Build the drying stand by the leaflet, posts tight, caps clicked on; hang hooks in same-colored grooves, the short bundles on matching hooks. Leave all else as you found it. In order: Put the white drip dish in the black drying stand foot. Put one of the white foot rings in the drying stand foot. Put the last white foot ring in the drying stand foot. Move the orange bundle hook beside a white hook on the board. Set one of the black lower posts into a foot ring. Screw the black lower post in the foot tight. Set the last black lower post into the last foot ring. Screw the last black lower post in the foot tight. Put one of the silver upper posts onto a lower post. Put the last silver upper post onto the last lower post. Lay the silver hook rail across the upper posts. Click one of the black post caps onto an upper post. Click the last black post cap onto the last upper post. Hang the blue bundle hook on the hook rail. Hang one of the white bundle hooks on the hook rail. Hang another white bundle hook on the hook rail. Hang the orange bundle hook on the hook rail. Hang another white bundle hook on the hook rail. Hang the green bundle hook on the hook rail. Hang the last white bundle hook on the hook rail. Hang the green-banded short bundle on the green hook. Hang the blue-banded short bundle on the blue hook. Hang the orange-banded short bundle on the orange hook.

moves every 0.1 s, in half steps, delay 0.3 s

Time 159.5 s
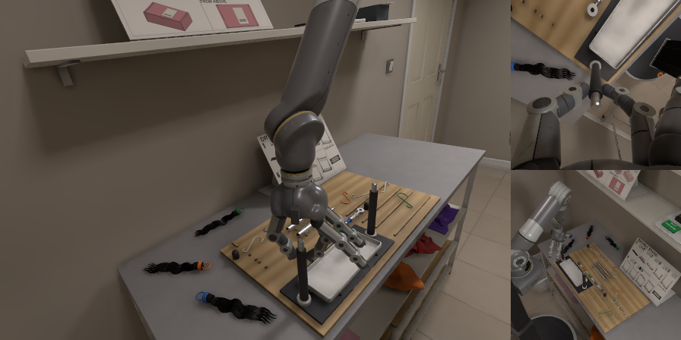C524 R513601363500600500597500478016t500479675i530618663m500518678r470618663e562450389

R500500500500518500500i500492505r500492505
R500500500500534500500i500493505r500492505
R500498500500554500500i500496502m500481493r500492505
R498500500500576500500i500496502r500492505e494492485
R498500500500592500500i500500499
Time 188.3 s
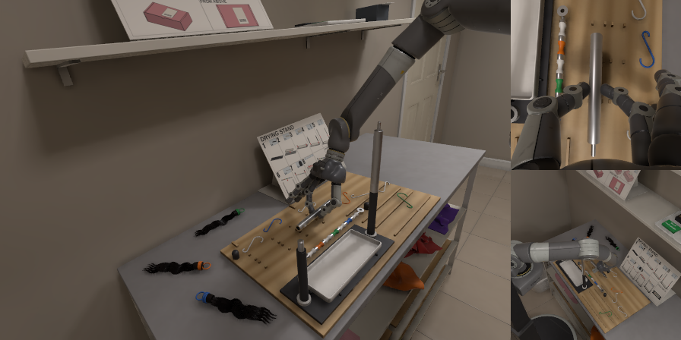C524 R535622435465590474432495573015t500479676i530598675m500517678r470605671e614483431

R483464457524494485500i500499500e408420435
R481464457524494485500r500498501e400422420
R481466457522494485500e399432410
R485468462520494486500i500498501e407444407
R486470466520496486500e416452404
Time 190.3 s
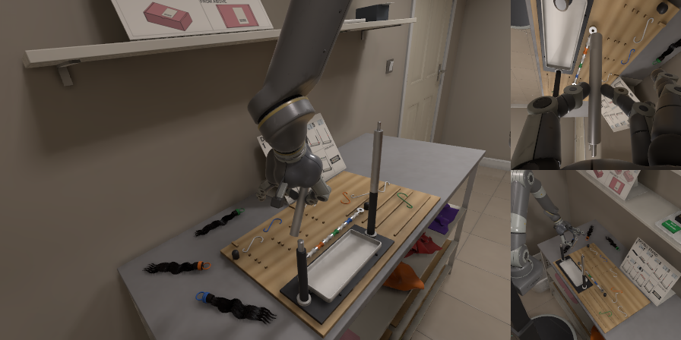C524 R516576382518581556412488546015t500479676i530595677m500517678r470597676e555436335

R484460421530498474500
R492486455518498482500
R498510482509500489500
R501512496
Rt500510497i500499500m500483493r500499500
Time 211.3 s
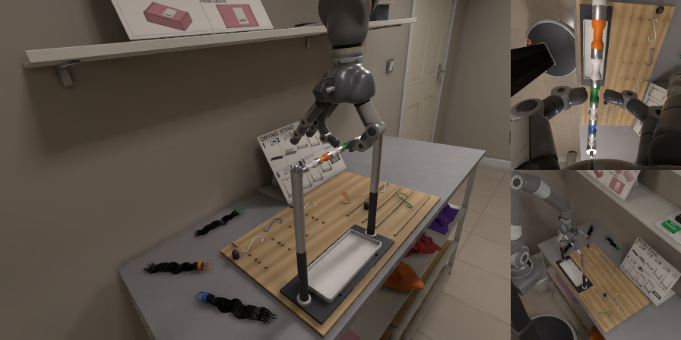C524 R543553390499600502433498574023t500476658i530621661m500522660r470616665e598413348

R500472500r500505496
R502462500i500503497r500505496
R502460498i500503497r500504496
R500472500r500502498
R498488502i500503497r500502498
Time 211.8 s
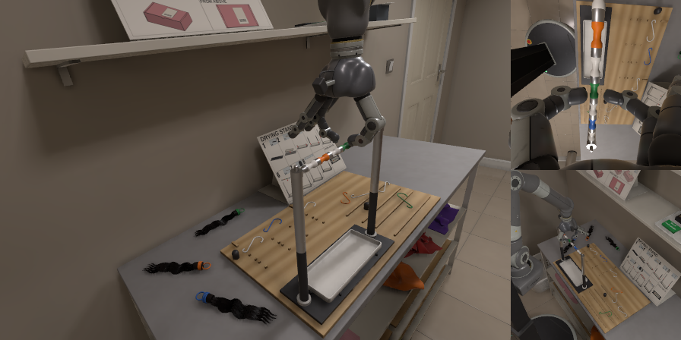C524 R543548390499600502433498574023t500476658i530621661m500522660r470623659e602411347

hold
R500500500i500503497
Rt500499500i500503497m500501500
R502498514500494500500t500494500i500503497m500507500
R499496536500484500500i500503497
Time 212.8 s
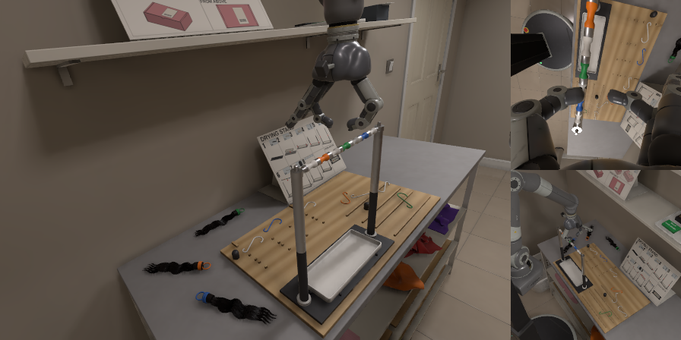C524 R543544402499600502421498561035t500470658i530615665m500528660r470622659e601412350

R523544598500470500500i500505496
R528556592500474500500i500505496
R535568585502478500500i500505496
R538576578502480502500i500504496
R539582570502480502500i500503497
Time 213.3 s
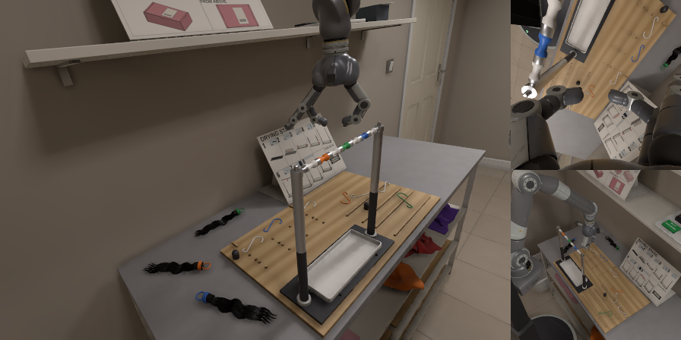C524 R549554430500600500406500533036t500469658i530620661m500529660r470622659e588420366

R543586560502480500500
R544592552502480500500
R543596540502480500500
R547598528502480502500
R548602518502480502500
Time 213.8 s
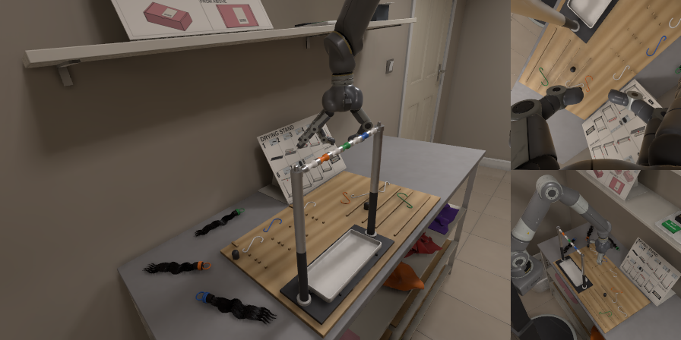C524 R560577448500600499401500514036t500469658i530624657m500529660r470622659e584433389

R551606513504478501500
R549606508502478500500
R548606504502480500500
R544596504502482502500
R536580505502484502500
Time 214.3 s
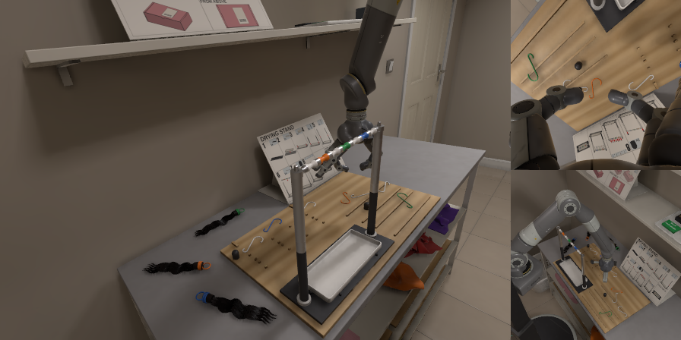C524 R575609454501600499400500492036t500469658i530624657m500529660r470622659e587450409

R528560504502486500500
R520542501502490500500
R510522501
hold
R500500498500500500500
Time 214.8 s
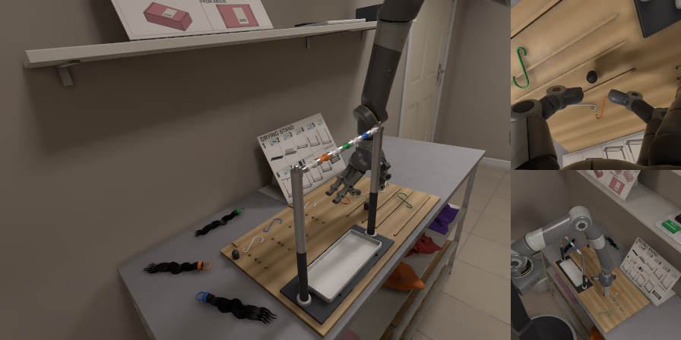C524 R583627455500600500402500479036t500469658i530624657m500529660r470622659e593465421

hold
hold
R500500500
R500504500
R500522500
R502542498
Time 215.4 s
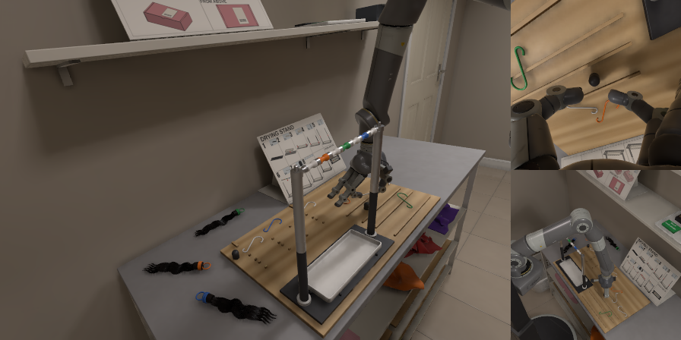C524 R584627455500600500402500479036t500469658i530624657m500529660r470622659e593466421

R502548498
R500542500
R500530500
R500518500
hold
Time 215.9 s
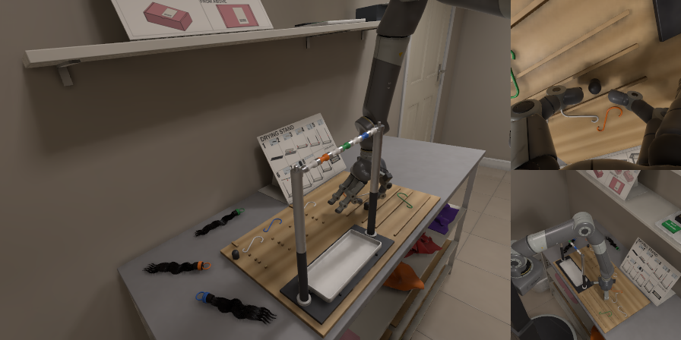C524 R584637455500600499402500479036t500469658i530624657m500529660r470622659e593475424

hold
hold
R500500500
Rt500505500m500495500r500503498
Rt500512500m500488500
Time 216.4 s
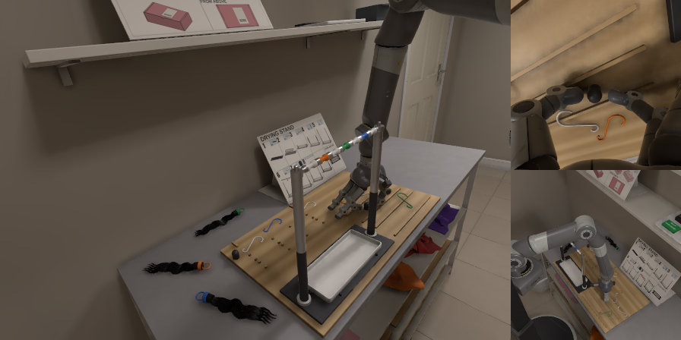C524 R584640455500600500402500479036t500469658i530624657m500529660r470622659e593477425

Rm500488500
Rt500510500m500494500
Rt500496499m500499499
Rt500497498i500497502m500494497r500497502
Rt500500496i500493506m500489494r500493506
Rt500505496i500493506m500489494r500492506
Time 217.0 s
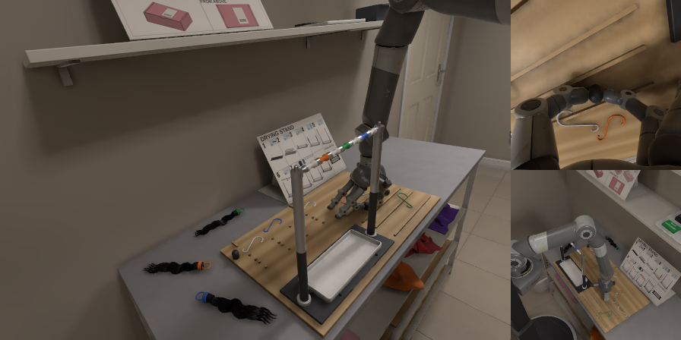C524 R584640455500600500402500479019t500479659i530624657m500521661r470624657e593477425

Ri500492506m500492496r500492506
Rt500508498i500492506m500491497r500492506
Rt500507498i500492506r500492505
Ri500492505r500492505
Ri500492505m500489496r500492505
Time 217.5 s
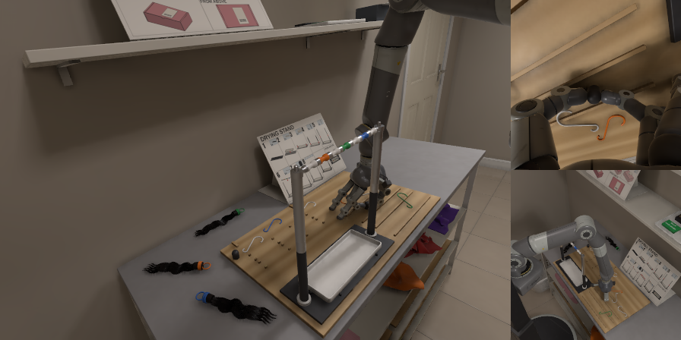C524 R584640455500600500402500479017t500476656i530615665m500517659r470614665e593477425

R502496500i500492505m500489495r500492505
R502480500500502498500i500492505r500492505
R502460498i500492505r500492505
R501448496i500492504r500492504
R501442494500502500500r500492504e495448475
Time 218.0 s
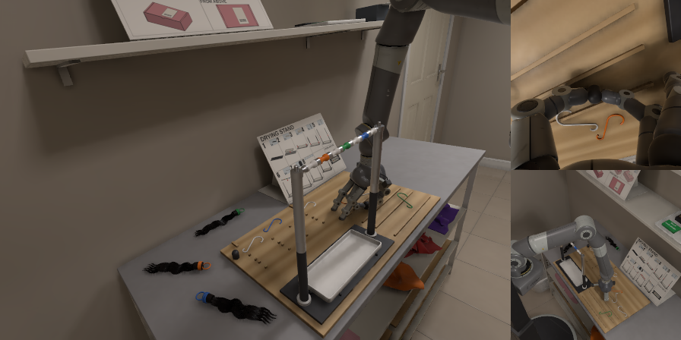C524 R584638455500600500402500479017t500477657i530605671m500517660r470604671e593475425

R504426488500506500500e496434467
R504408482500510500500i500496502
R507392479498512500500
R507382475498514498500
R507380475498514498500
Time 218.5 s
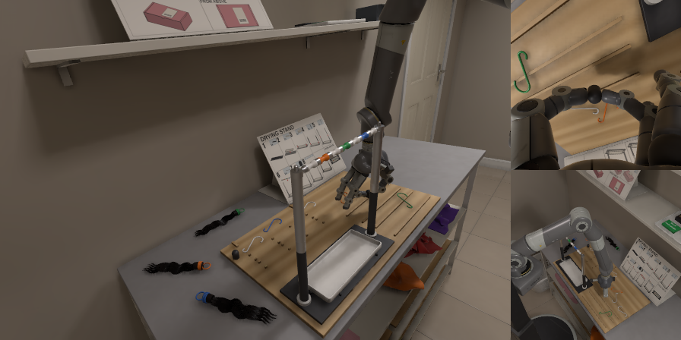C524 R585618453500600501401500484017t500477657i530597675m500517660r470595676e594457417

R508380473498514500500
R506380471498518500500
R506382469498526500500
R500386458498544498500
R493392445498560498500
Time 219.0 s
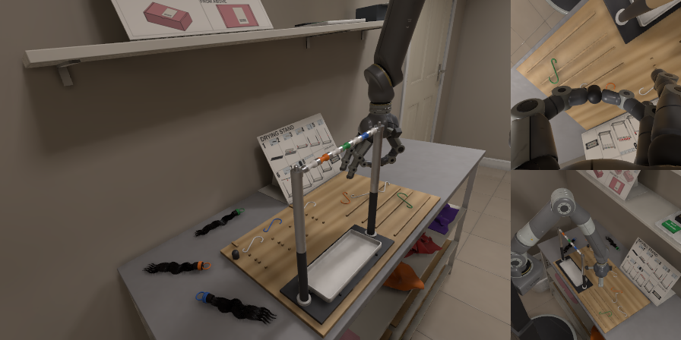C524 R586588446500600501400500496017t500477657i530594677m500517660r470594676e598431395

R482398435498570500500
R473404432496570499500
R459410432496560499500
R448420435498548498500
R453442445498534498500
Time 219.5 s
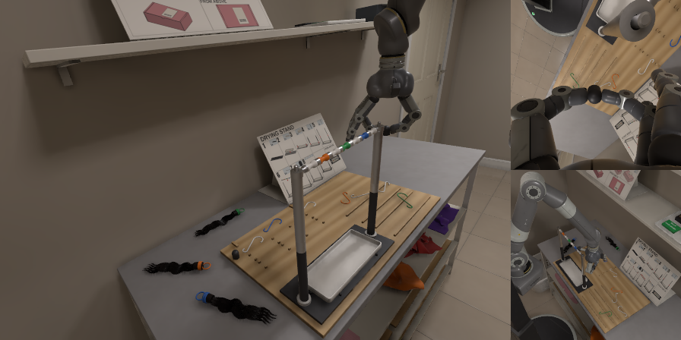C524 R583556430499600501414499551017t500477657i530594677m500517660r470594676e604414365

R463466461498524498500
R478496481496512499500
R491516495498504500500
R498516500
hold
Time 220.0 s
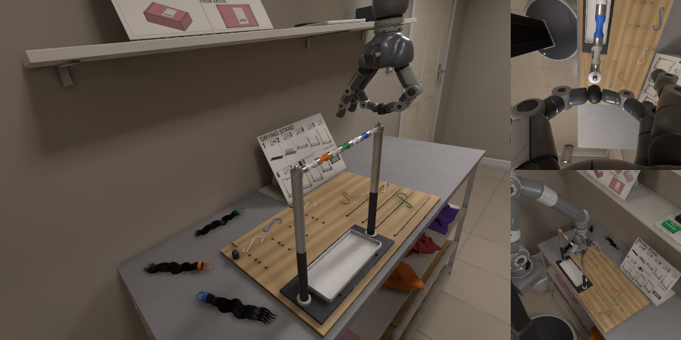C524 R573542417500600501433499574017t500477657i530594677m500517660r470594676e611410351

hold
hold
hold
R500504500
R500508498
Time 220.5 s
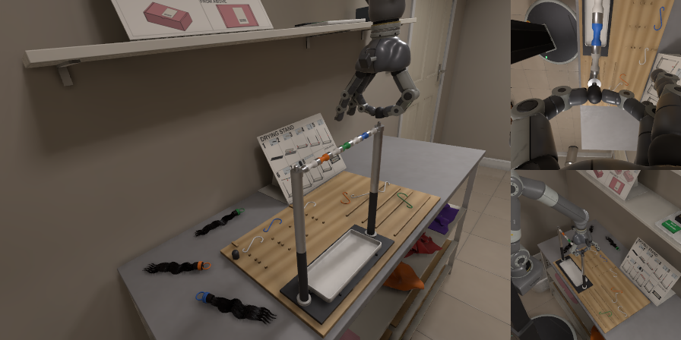C524 R573545417500600500433500574017t500477657i530594677m500517660r470594676e610411352

R500510498
R500508500m500488494
R500508500
R500510500
R500510500
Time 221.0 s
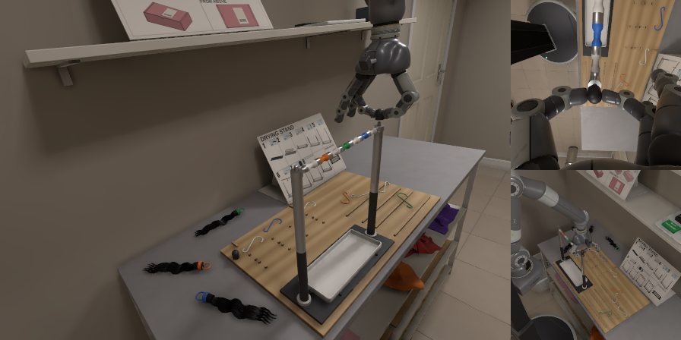C524 R572547417500600500433500574017t500477657i530594677m500517660r470594676e609411353

R500508500
R500508500
R500508500
R500510500
R500508500
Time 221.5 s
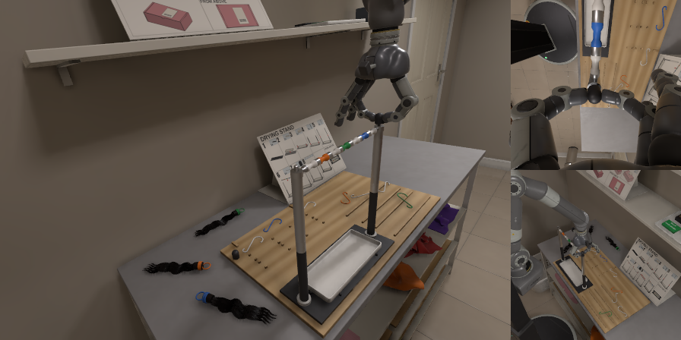C524 R572549417500600500433500574017t500477657i530594677m500517660r470594676e607411354

R500504500
Rt500505499
hold
hold
Rt500504499m500492497
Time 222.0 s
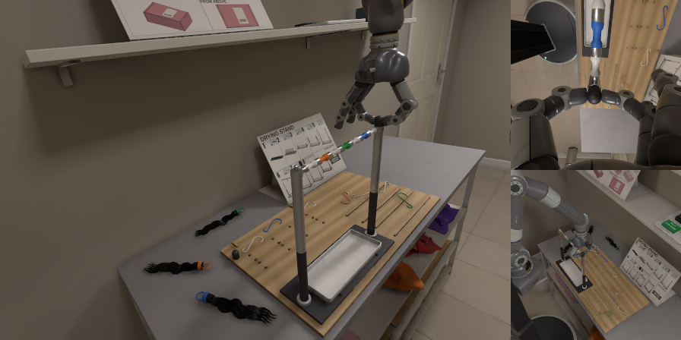C524 R572550417500600500433500574017t500477657i530594677m500517659r470594676e606412355

R500500500t500501499m500498499
Rt500499500m500501500
R500500500t500498500m500502500
R500498500t500497500m500503500
R500494500t500495500i500502499m500505500r500502499
R500480500t500493500i500516491m500509500r500515492
R500466500t500496500i500519489r500520489
R500458500i500519488m500505501r500520488
R500458500t500500501i500515489r500515489
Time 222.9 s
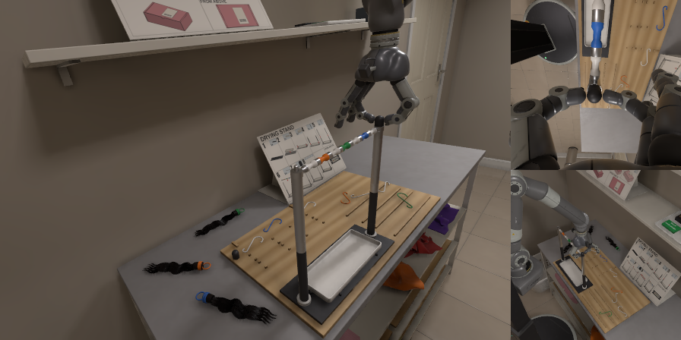C524 R572548417500600500433500574028t500471657i530598675m500523659r470598675e608411354

R500474500i500512491r500511491
Rr500508494
Ri500505496
Rr500502498
R496500499m500501500
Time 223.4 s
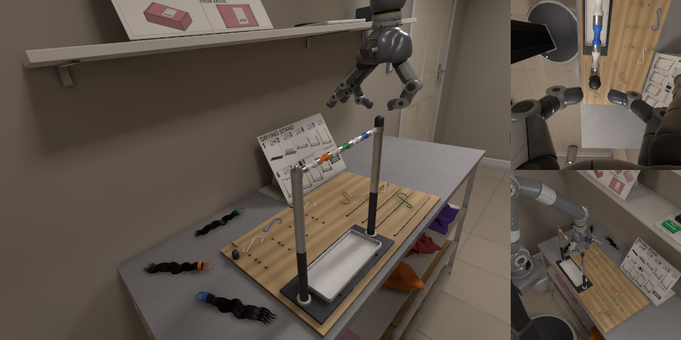C524 R573540416500600501433500574035t500469658i530623659m500528660r470622659e613410350

R474496495
R449494489
R421496484
R403500483
R395512484
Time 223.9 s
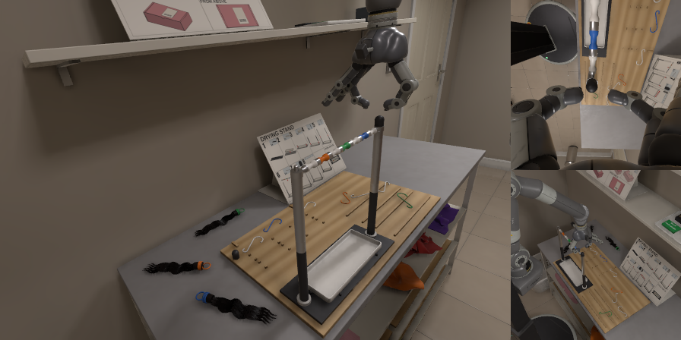C524 R567540415500600500433500574036t500469658i530624657m500529660r470624657e611410350

R393528486
R394546490
R400562493
R405580498
R411590500
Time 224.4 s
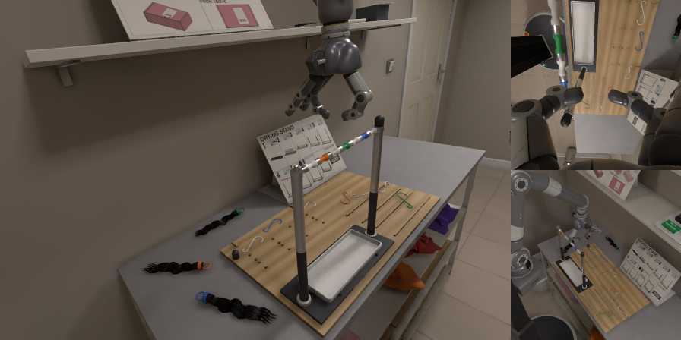C524 R536547411501600500433501575036t500469658i530624657m500529660r470624657e593415357

R413596503499500504500
R413598503
R415598501
R417598499
R418598497
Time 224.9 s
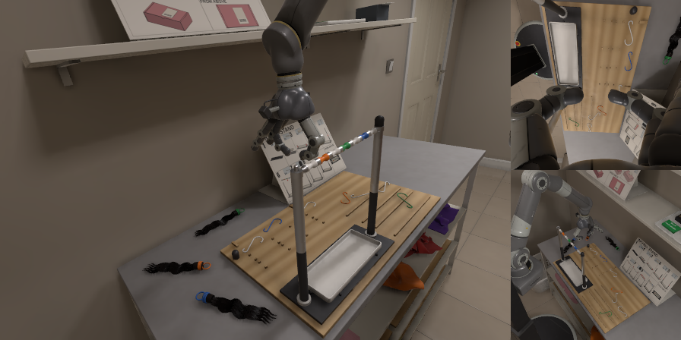C524 R511573411501600499433502575036t500469658i530625657m500529660r470624657e567432367

R418600495
R420602496
R420602494502498502500
R420602492
R425600490
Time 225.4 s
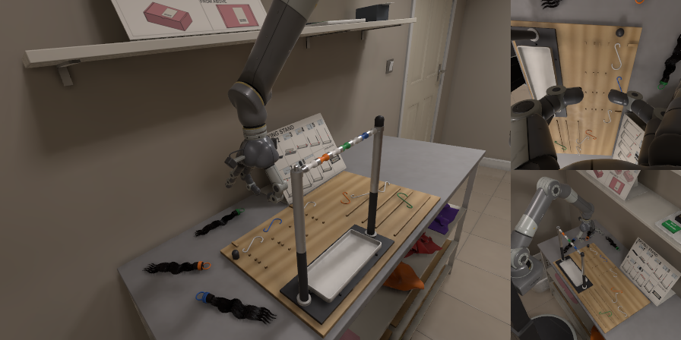C524 R490598410501600499433502575036t500469658i530625657m500529660r470624657e546457372

R435590491
R446576495
R460554497
R474536499
R488516502
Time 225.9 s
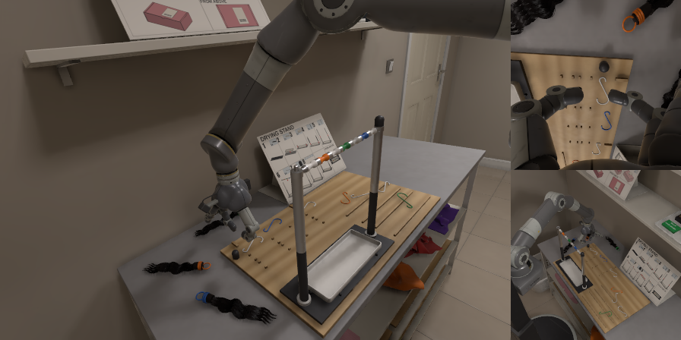C524 R471623407502600499433502574036t500469658i530625657m500529660r470624657e534488372

R498504502
hold
hold
R500500502
hold
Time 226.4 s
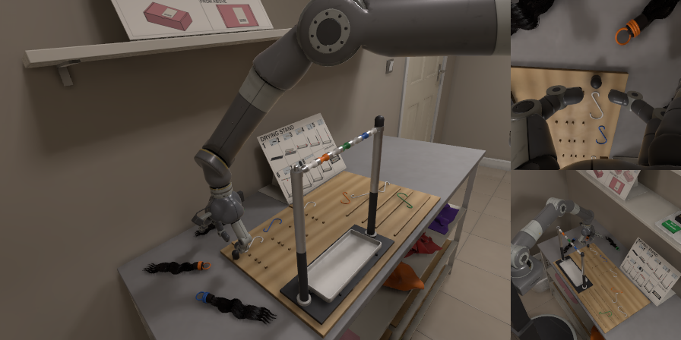C524 R467628406501600500433501574036t500469658i530625657m500529660r470624657e533494372

R500512502
R501532504
R501544506
R499546504500502502500
R500538500
R502524500
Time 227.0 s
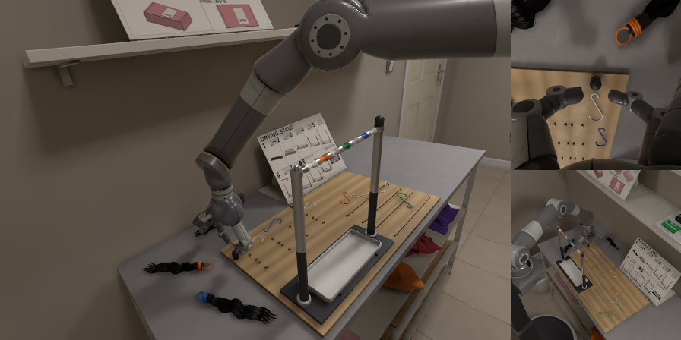C524 R467634407501600500433501574036t500469658i530625657m500529660r470624657e533500372

R500512500
hold
hold
hold
Rt500509500m500492500
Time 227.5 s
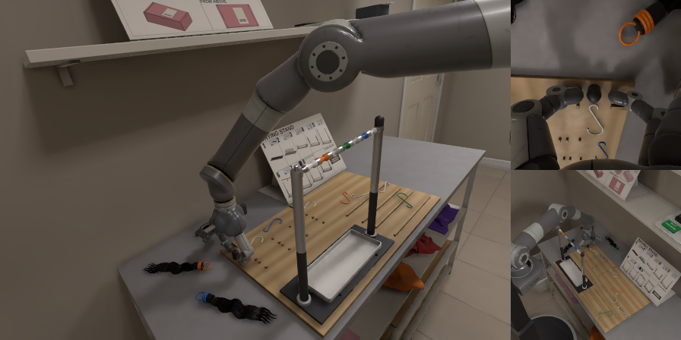C524 R467640407500600500433500575036t500469658i530625657m500529660r470624657e533505373

Rt500512500m500488500
Rt500512500m500488500
Rt500498499m500499499
Rt500498498i500498502m500497497r500498502
Rt500501497i500494505m500493495r500495504
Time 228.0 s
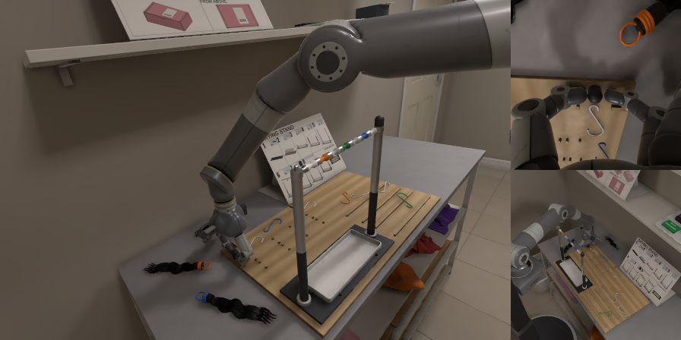C524 R467640407500600500433500575019t500478659i530625657m500520661r470624657e533505373

Rt500505496i500493506m500490495r500493506
Rt500505497i500493506m500492497r500492506
Rt500507497i500492506m500491497r500492506
Rt500507498i500492506r500492506
Ri500492506r500492505
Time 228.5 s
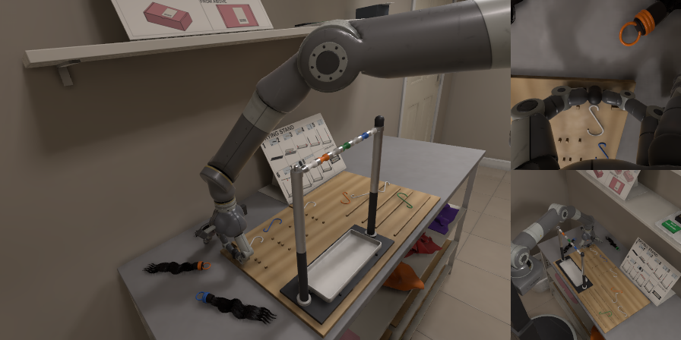C524 R467640407500600500433500575018t500477656i530618662m500518658r470618662e533505373

Ri500492505m500490496r500492505
Rr500492505
R500488500i500497501r500492505
R502470500i500496502r500492504
R502454498i500494503r500491504
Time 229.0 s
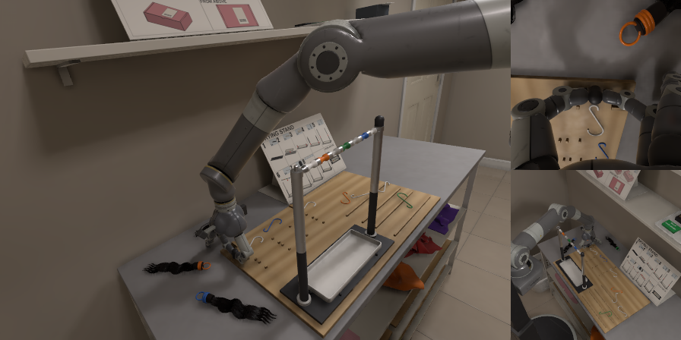C524 R467640407500600500433500575017t500478657i530605672m500518659r470605671e533505373

R505446495i500493504r500493503
R511436489
R522422483i500496502
R529406476
R536392470
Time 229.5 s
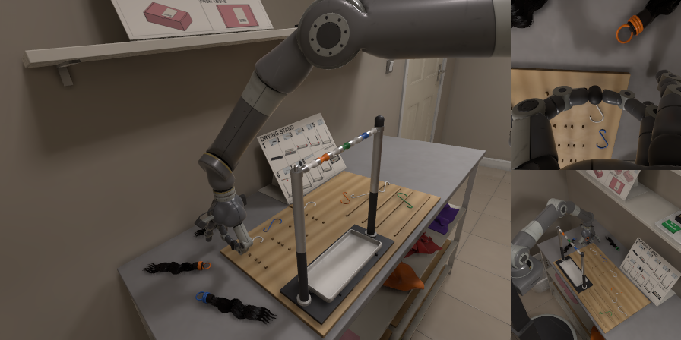C524 R469627406499600500433500575017t500478657i530599675m500518659r470595676e533491372

R539384467
R539384467
R539384467i500498500
R537386465
R535386462
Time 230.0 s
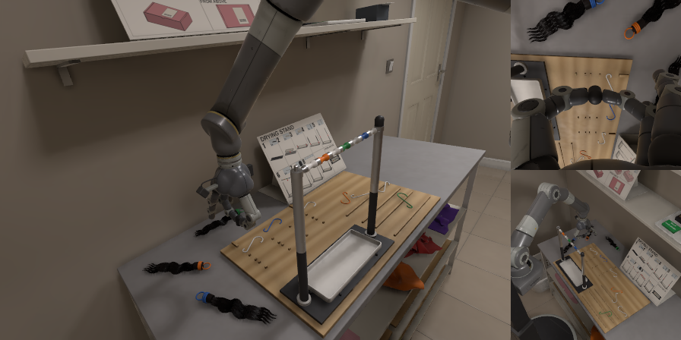C524 R479595397498600500433499574017t500478657i530597676m500518659r470595676e542460365

R535386460e557422453
R536386458e561428453
R534386454
R537392452
R545404449
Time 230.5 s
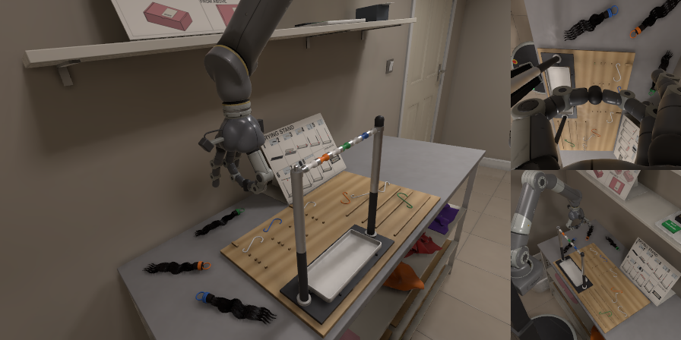C524 R488566387498600500433499574017t500478657i530595676m500518659r470595676e559435353

R558424441
R573446433
R575468435
R566486446
R545506466
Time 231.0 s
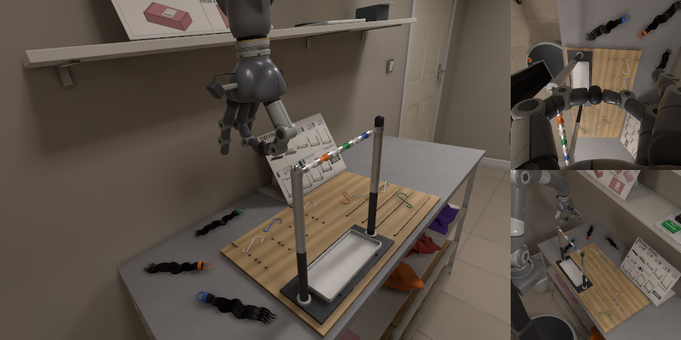C524 R505542370498600500433499575017t500478657i530595676m500518659r470595676e581419344

R520522484
R505522495
hold
R500502500
hold
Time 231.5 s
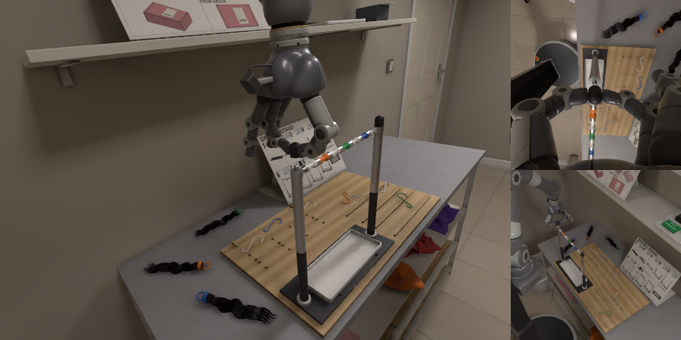C524 R513544363499600500433500575017t500478657i530595676m500518659r470595676e589415341

hold
R498502500
R498506498
R500508498
R500508498
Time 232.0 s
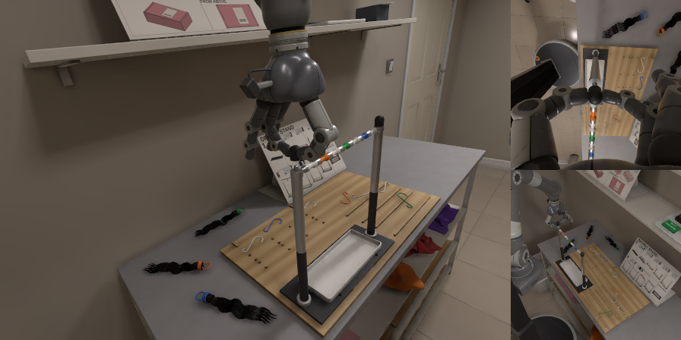C524 R513545363500600500433500575017t500478657i530595676m500518659r470595676e588415341

R500508500
R500510500
R500510500
R500510500
R500508500
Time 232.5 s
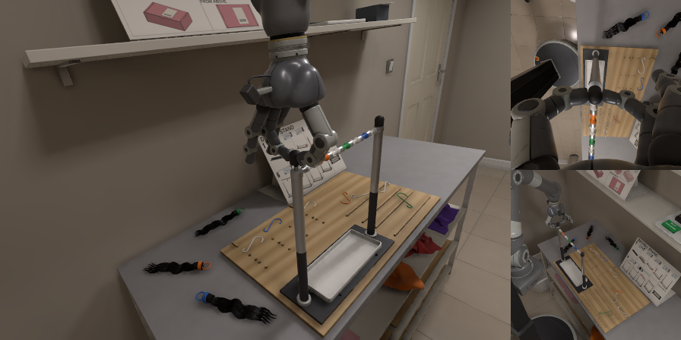C524 R513548363500600500433500575017t500478657i530595676m500518659r470595676e587416341

R502508500
R502510500
R500510500
R500508500
hold
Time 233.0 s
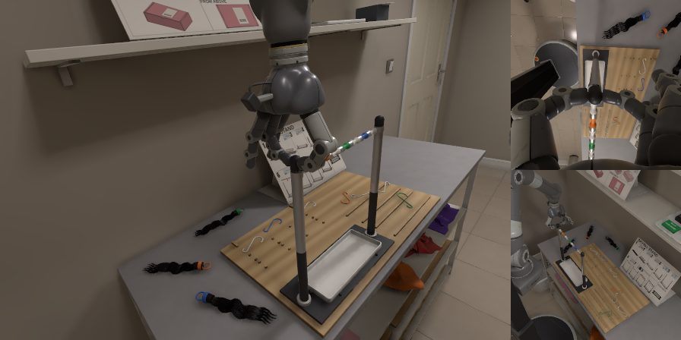C524 R513550363500600500433500575017t500478657i530595676m500518659r470595676e585417341

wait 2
R500502500t500503499m500495498
R500500500t500500499m500499500
Rt500498500m500501500
R500498500t500497500m500502500
Rt500496500m500504500
R500494500t500493501i500509496m500508500r500509496
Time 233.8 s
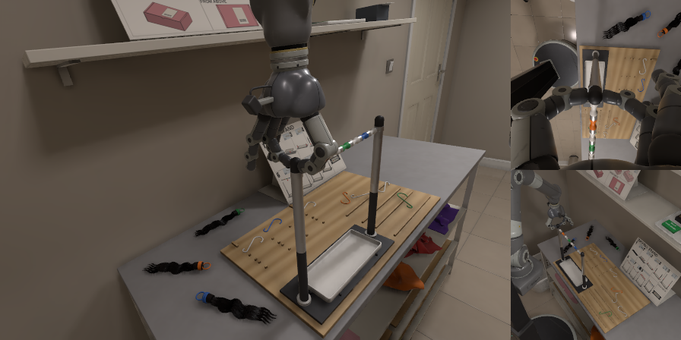C524 R513551363500600500433500575019t500476657i530595676m500519659r470595676e585417341

R500480500t500495501i500516491m500507501r500516491
R500466502i500517491r500517491
R502458500i500516490r500516490
R500458500i500513491r500513491
R500474500i500511491r500511491
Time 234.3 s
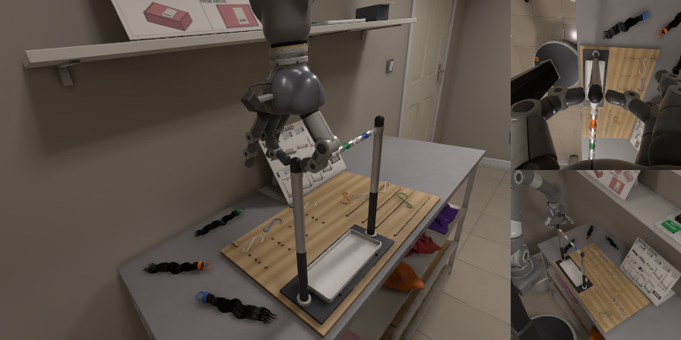C524 R513547363500600500433500575033t500470658i530605671m500526659r470605671e588416341

R498492500m500501500r500508493
Ri500505496
hold
R501498504500498500500m500501500
R497490522500488500500
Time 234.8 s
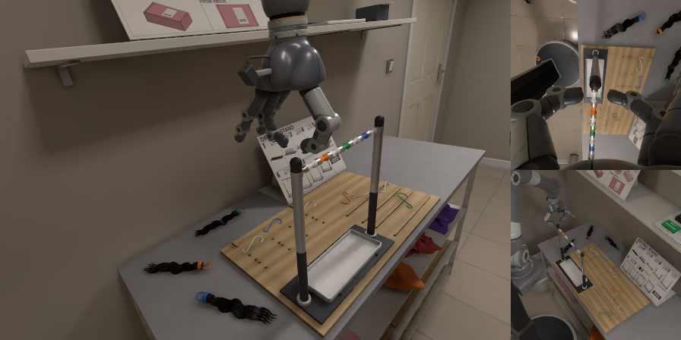C524 R513540363499600500433500575035t500469658i530623658m500528660r470623658e591414341

R492482545500478500500
R491490569502472500500
R489506585502470500500
R490540591500476500500
R492572592500482500500
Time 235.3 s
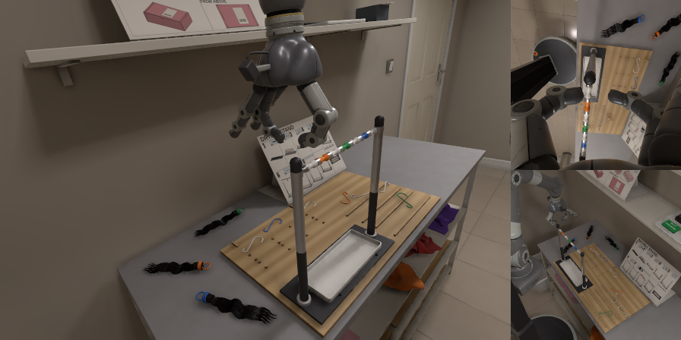C524 R512538370499600500425500566036t500469658i530625657m500529660r470624657e590415344

R494590590502486502500
R496594590502490502500
R496596588502490502500
R495596586502490502500
R493600584502492502500
